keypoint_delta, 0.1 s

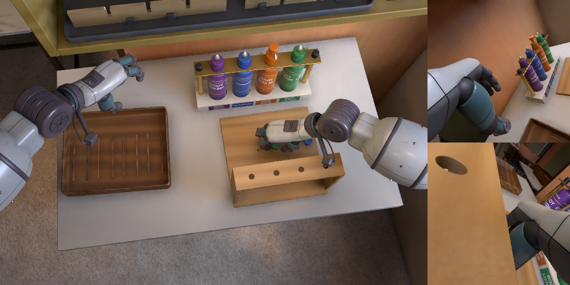R 182 1157 401, -3 100 1, -97 -3 24, 31, tips 21 32 153, 30 84 154, 6 84 155. L -219 927 469, 18 95 26, -54 31 -78, 67, tips 22 -14 153, 30 -102 155, 6 -102 154. Base. Camera 1195, 0 94 34, 100 0 0

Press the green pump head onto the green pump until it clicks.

R500500500492500502508500498t500505500i500497501m500495500 Lt500500500i500499500m500499500 B500500500
